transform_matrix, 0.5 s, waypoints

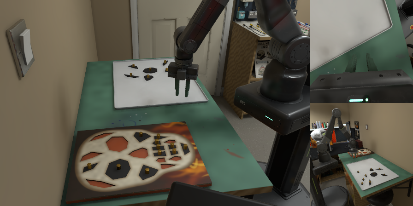R 371 -211 70, 0 1 -100, -71 70 0, 27. Base. Camera 911 547 571, -41 -75 -51, -88 48 0
matrix: -0.702 -0.712 0.002 0.371 -0.712 0.702 0.008 -0.211 -0.007 0.004 -1.000 0.070; gripper: 0.027
base: 0.000 0.000 0.000

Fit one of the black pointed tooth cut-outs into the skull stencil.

matrix: -0.848 -0.530 0.000 0.262 -0.530 0.848 0.003 -0.388 -0.002 0.003 -1.000 0.057
